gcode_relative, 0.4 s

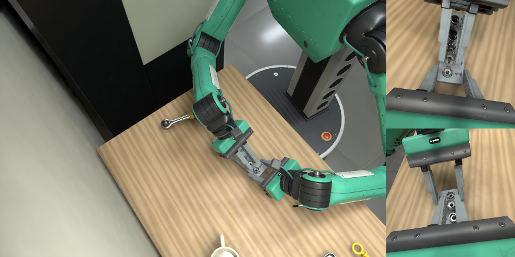R 453 275 845, -24 72 -65, 95 31 0, 17. L 439 300 819, 22 -68 -70, -95 -31 0, 49. Camera 700 494 1761, -15 -39 -91, -87 48 -6

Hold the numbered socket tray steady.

T1 G91 G1 X0.2 Y0.3 Z-12.5 A0.0 B0.0 C0.0 S0.0
T2 G91 G1 X0.0 Y0.0 Z0.0 A0.0 B0.0 C0.0 S34.0
